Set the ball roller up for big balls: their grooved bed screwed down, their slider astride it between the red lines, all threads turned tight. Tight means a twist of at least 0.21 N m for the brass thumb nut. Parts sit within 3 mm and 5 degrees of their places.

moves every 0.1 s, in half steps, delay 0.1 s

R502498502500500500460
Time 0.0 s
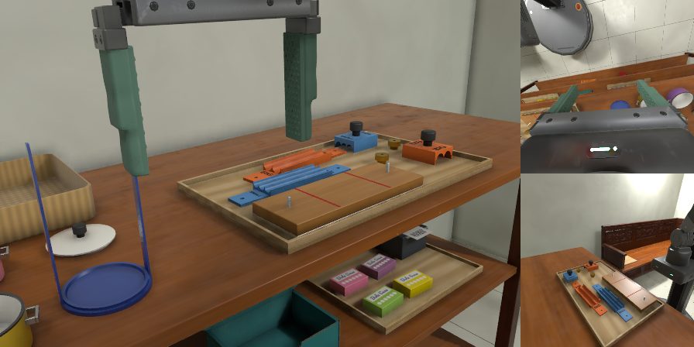C520 R490523322500600500414500450110e572421324

R504500517500504500460
R508500540500508502460
R513502566500516502500
R515502591500522500500
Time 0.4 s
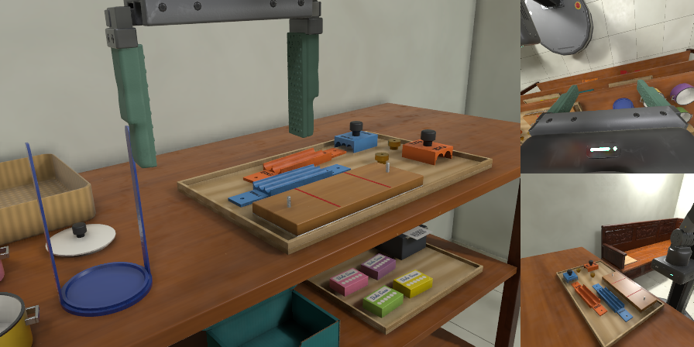C520 R491523328499600500412499453104e573420325

R517504604500526500475
R519502606500526500500
R519502608502526500500
R519502608502528500500
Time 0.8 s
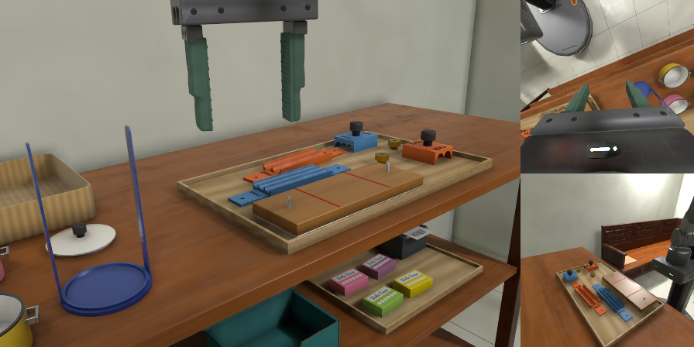C520 R494523350500600499404499471069e574420331

R519502608500528500500
R519502608500526500500
R519504608502526498500
R519504606502528498500
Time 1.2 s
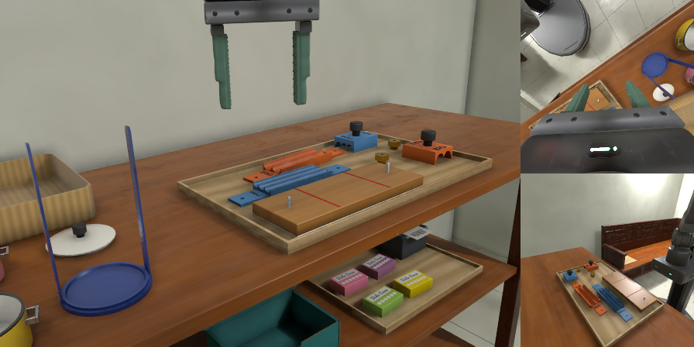C520 R498524373499600499400499491069e572421338

R517502606502528500500
R519502606502526500500
R519502608502526500500
R519504608500526500500
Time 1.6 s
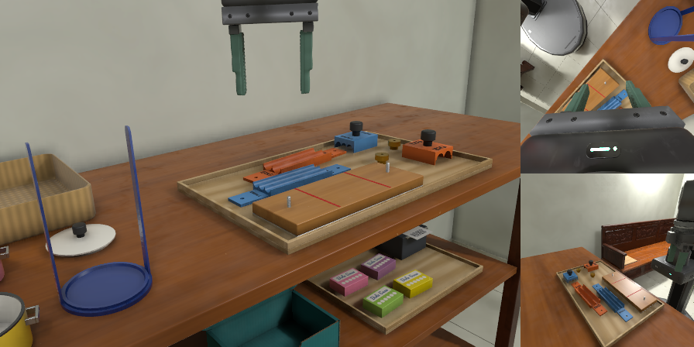C520 R502525397500600500401500512069e568423346

R519504606500526500500
R517506604502528500500
R517512604502528500500
R519518604500526500500
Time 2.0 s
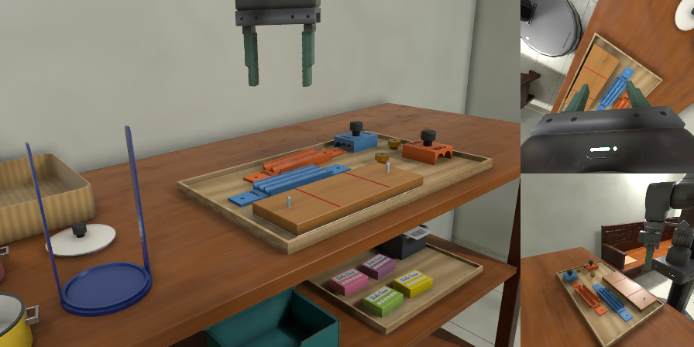C520 R505527420500600500405500532069e563427358

R520522602500526500500
R518528602502526500500
R516534597502526500500
R517542595502528500500
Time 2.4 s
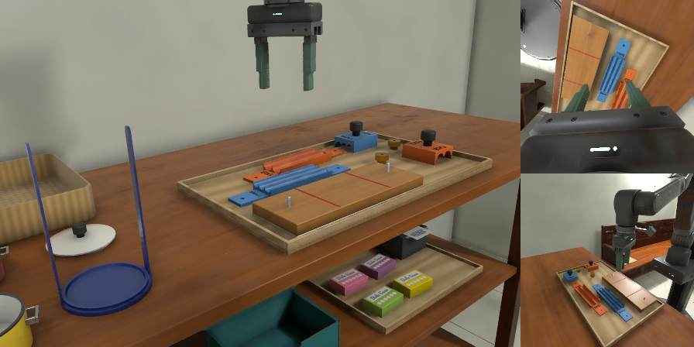C520 R508532442500600499413500550069e558434372

R517550591502528500500
R516558585502526500500
R515566577500526500500
R512572570500526500500
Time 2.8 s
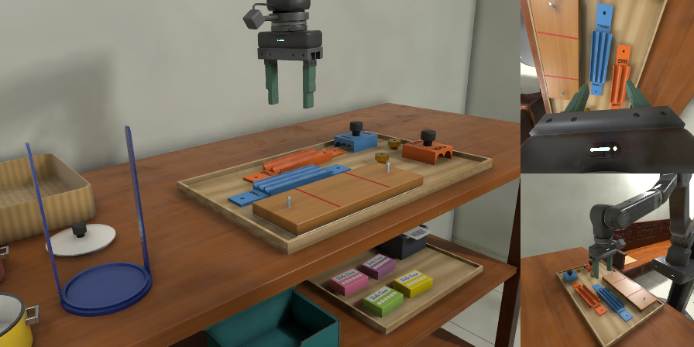C520 R512544462500600500425500567069e553445387

R510566556502520500500
R506552539502512500500
R505530521502506500500
hold
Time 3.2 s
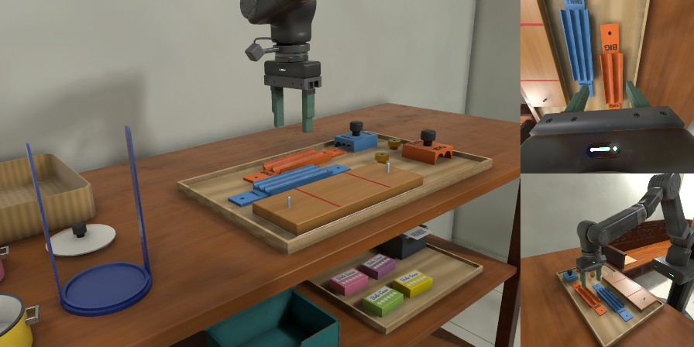C520 R513558473500600500435500576069e550457398

hold
R500498498
hold
R500508502
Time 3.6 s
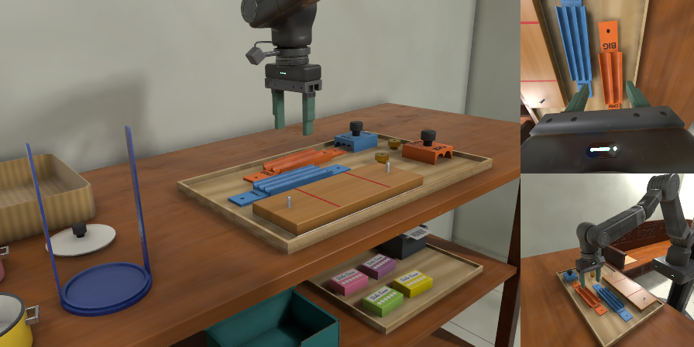C520 R513558474500600500435500576069e550458399

R497520504
R495536507
R493548509
R495556507
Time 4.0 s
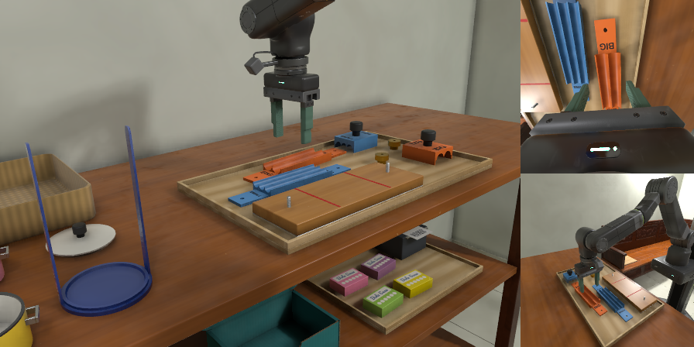C520 R512564475500600500435500576069e549461401

R498554502
R500544500
R500532498500500502460
R500518498500500500460
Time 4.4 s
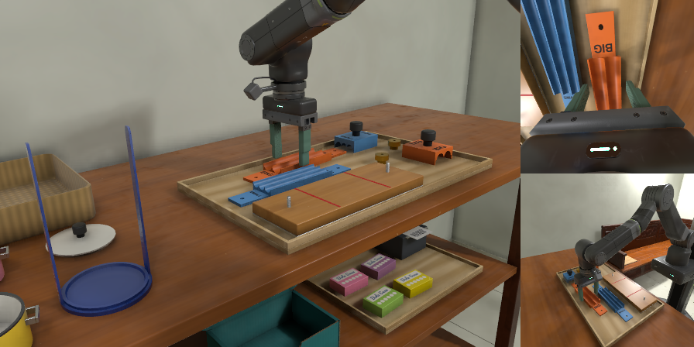C520 R512575476500600500435500576069e546468404

R502506498500500500460
hold
R502498498500500500460
R500498498500500500490
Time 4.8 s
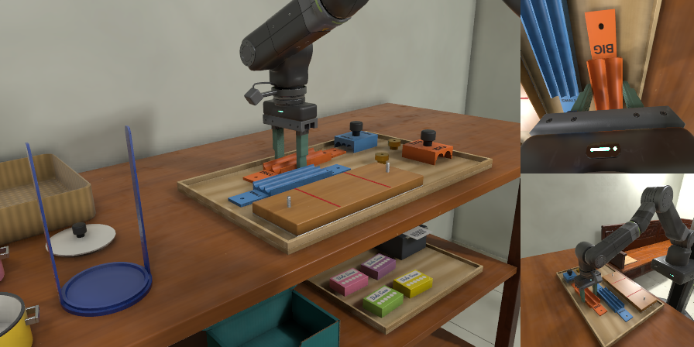C520 R512577476500600500435500576054e546469405

R500498498500500500490
R500498498500500500490
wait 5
R502496498
hold
hold
R502494498
R503474494
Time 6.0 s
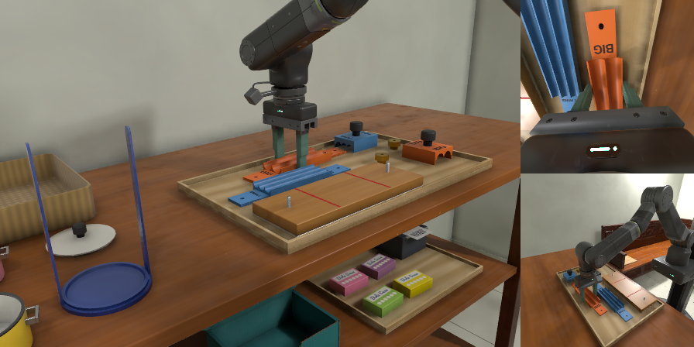C520 R512577476500600499435500576054e546469405

R506450485
R512438457502502500500
R520442428
R528458407500504500500
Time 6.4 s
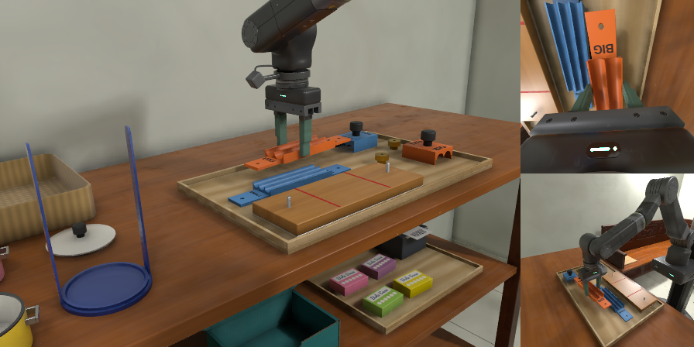C520 R513567470500600500436499577054e548461400

R531478399498506500500
R529492395498506500500
R530496393500506500500
R531496395500504500500
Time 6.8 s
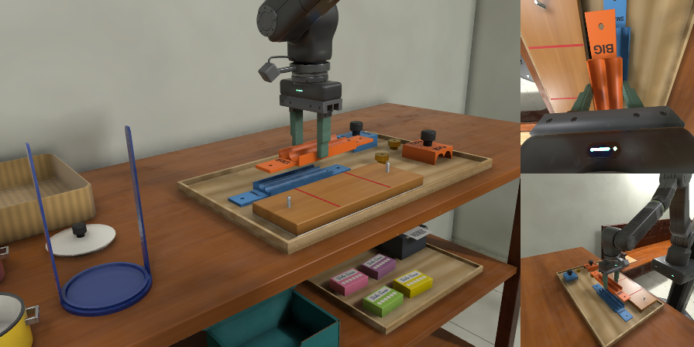C520 R520563448499600500439500579054e553446387

R530498401498504500500
R524498419
R516498442500502498500
R511498469
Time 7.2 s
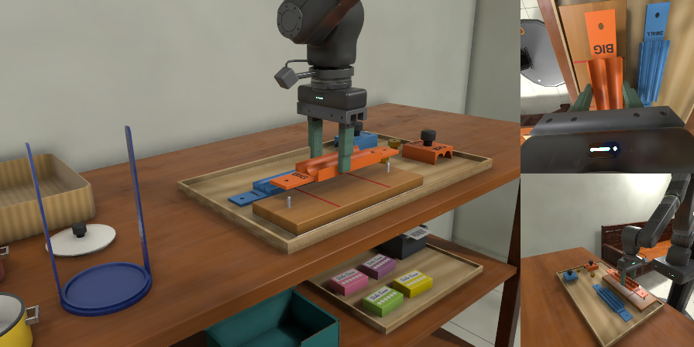C520 R525563429499600500441500581054e557436375

hold
hold
hold
R500506498
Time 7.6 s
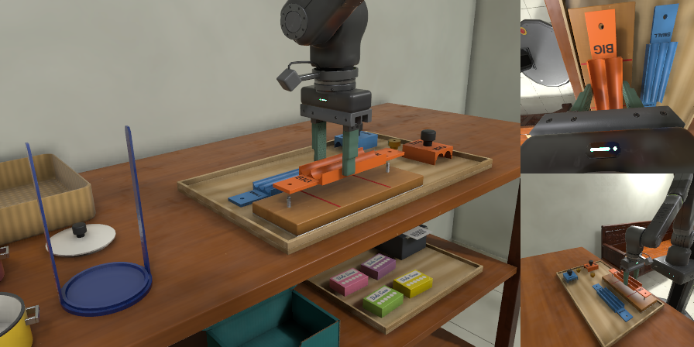C520 R526563426500600500441500581054e558435373

R500512500
R500514500
R500510500
R500510498
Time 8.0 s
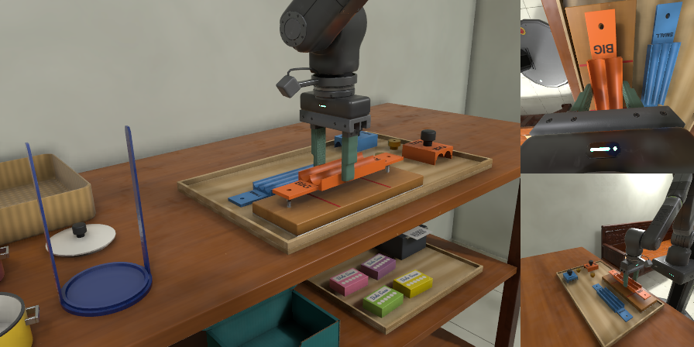C520 R526566426500600500441500581054e557436374

R500510498
R502512498
R502514498
R502516500
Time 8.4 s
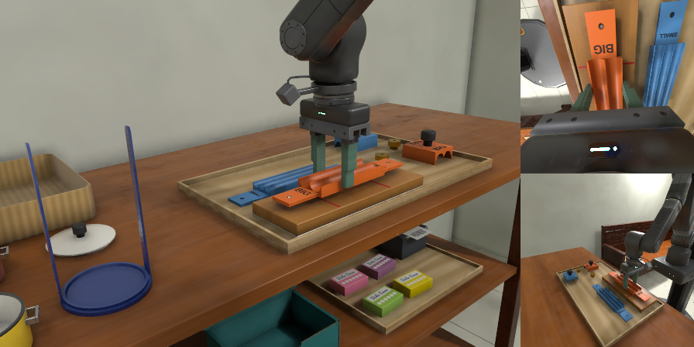C520 R526568426500600500441500581054e555438375

R502514500
R502508498
hold
hold
R500500500500500500512
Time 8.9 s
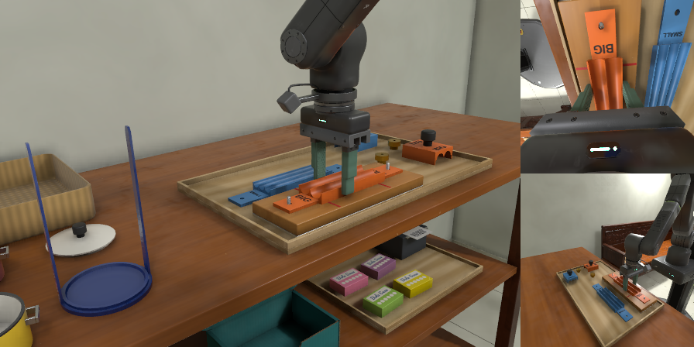C520 R526571426500600500441500581054e554439377

hold
hold
R502500498
hold
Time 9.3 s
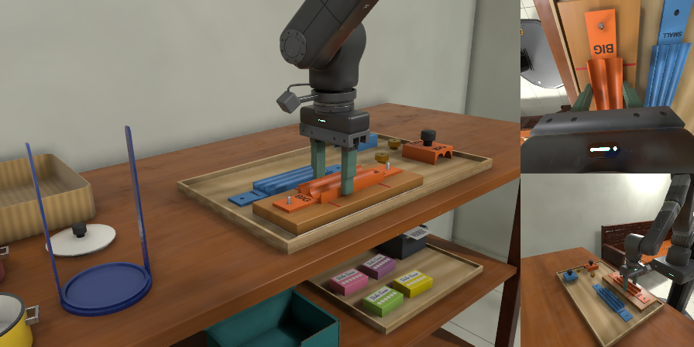C520 R526571426500600500441500581059e554439377

hold
hold
hold
R504476503
R509456509500496500500
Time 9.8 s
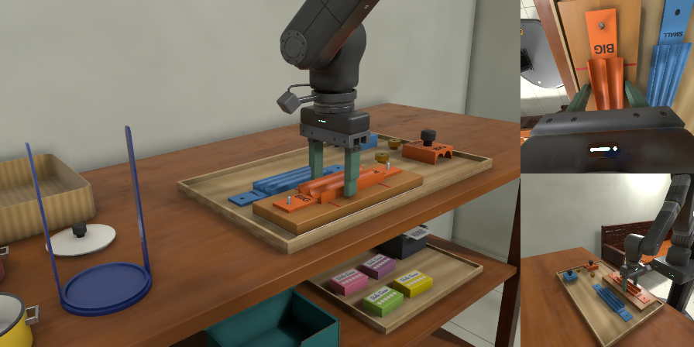C520 R526571426500600500441500581066e554439377

R527454536500480502500
R545464565500458500474
R557478583500436500500
R558490585500420500500
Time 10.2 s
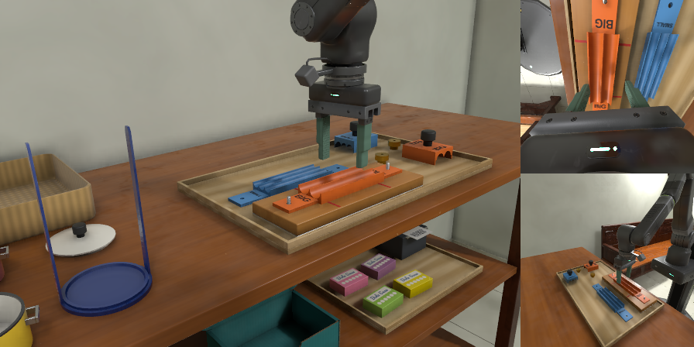C520 R532562437500600500425500566066e560436378

R560498585502414500500
R560498585502412500500
R560498585502412500500
R558498587502412498500
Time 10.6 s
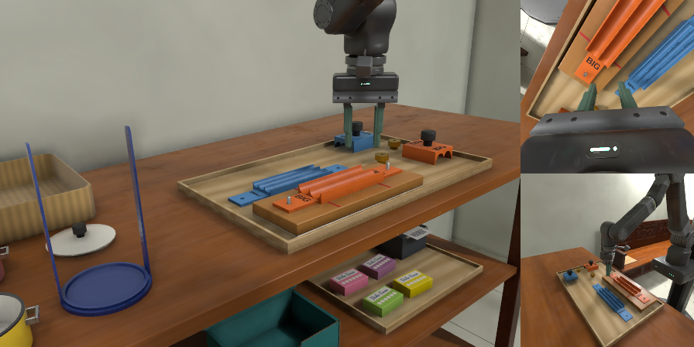C520 R545561456499600500400499508040e566440388

R557502583502414498500
R553504578500418500500
R543506563500438500500
R530510543502462500500
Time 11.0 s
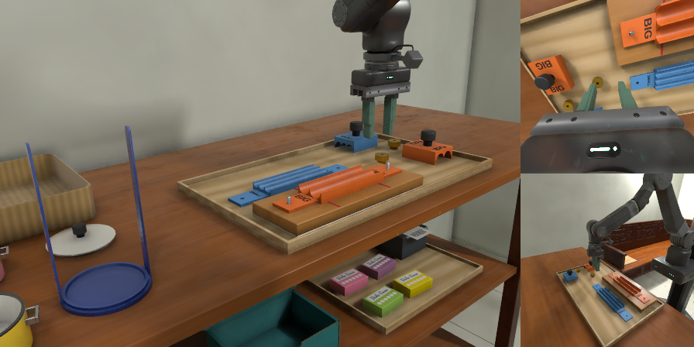C520 R557562474499600499414499449040e571447400

R516506518502482498500
hold
hold
hold
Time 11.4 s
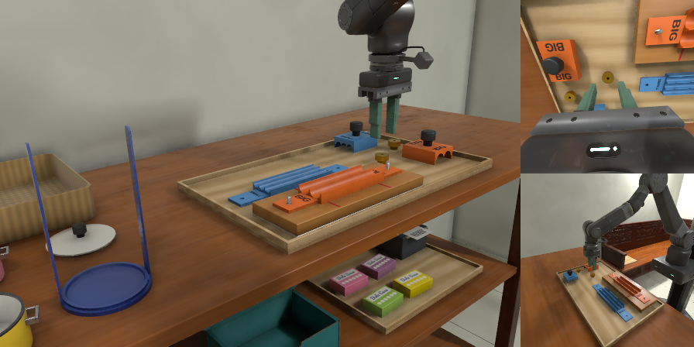C520 R560563478500600500421500439040e572450404

hold
hold
R498514498
R498532498
R499548496
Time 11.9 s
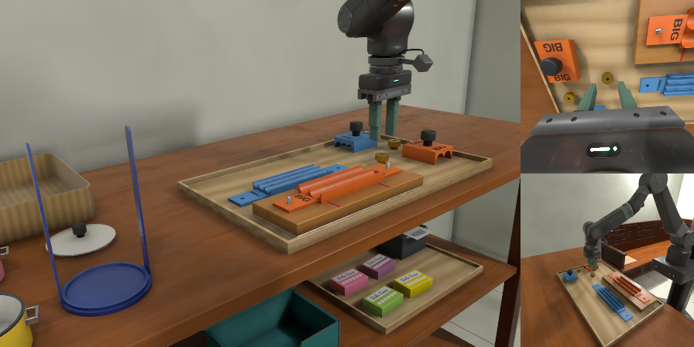C520 R559566478500600500421500439040e572451404

R501550496
R500544498
R500530498500500500460
R500516498
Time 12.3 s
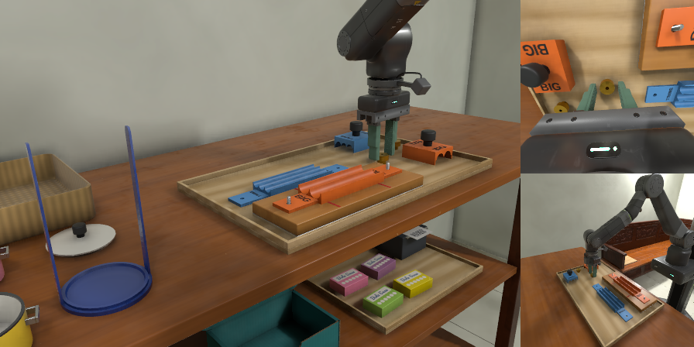C520 R559576477500600500421500439040e570455408

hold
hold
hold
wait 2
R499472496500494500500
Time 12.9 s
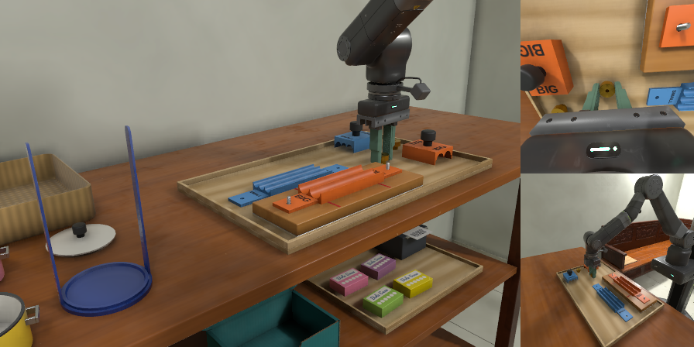C520 R559577477500600500421500439027e570457409

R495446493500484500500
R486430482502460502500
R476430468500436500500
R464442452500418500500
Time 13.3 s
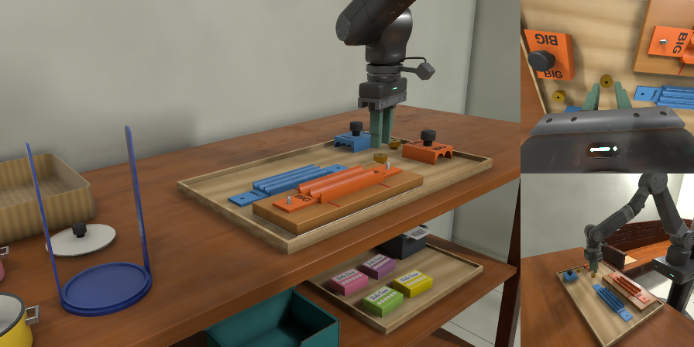C520 R557566475499600500436500423022e571451404

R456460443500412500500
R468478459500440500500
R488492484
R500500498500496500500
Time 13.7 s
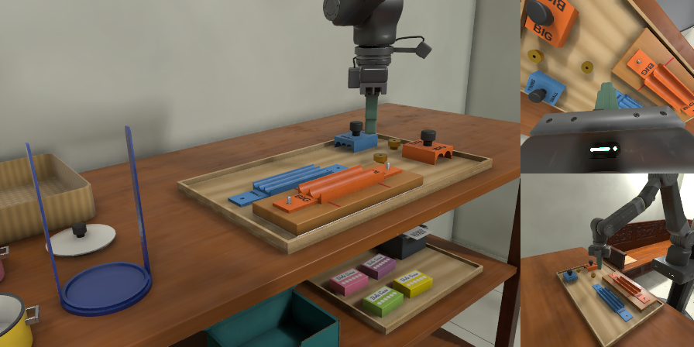C520 R550559466500600500481500402000e569444395

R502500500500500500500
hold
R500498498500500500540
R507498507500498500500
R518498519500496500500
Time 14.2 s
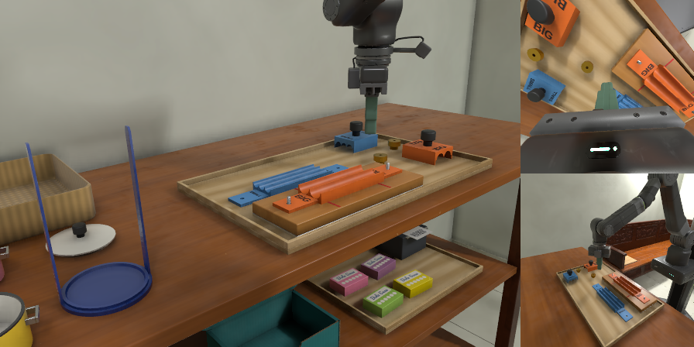C520 R550559466500600500482500402000e569444395

R529502535500484500500
R538506544500466500500
R533516537500460500500
R519524521502462500500
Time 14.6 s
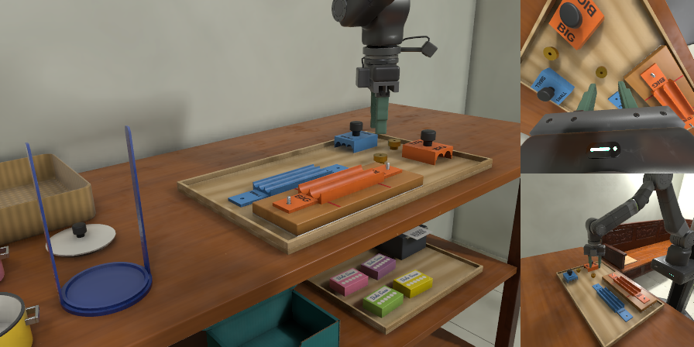C520 R557560474500600500499500400040e571447399

R507520507502474500500
R502508500
hold
hold
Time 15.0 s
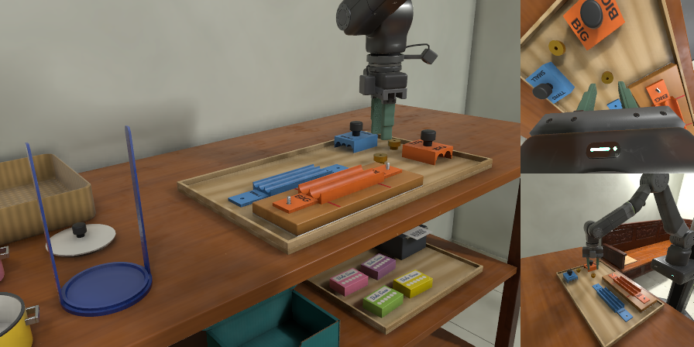C520 R558564476500600500514500401040e572449403

R500514498
R500532498
R500546498
R501550496
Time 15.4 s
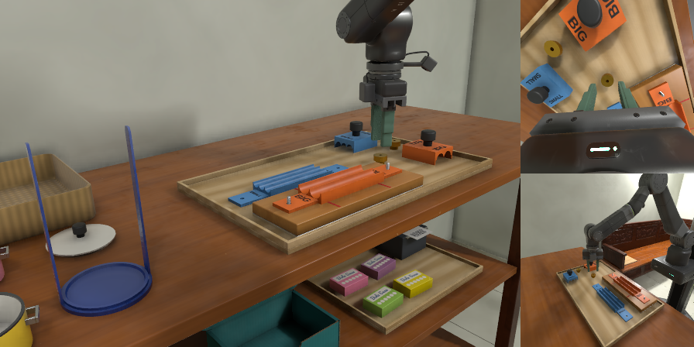C520 R558568476500600500514500401040e571451404

R500544498
R500530498500500500460
R500514498
hold
